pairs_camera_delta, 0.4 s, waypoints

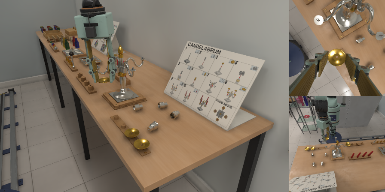R -168 -83 869, 6 89 46, 99 1 -16, 55. Base. Camera 507, -2 -89 -45

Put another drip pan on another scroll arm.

position x=-47 y=-79 z=+46 rotation rx=+0.8 ry=+4.2 rz=+2.6 grip=-10
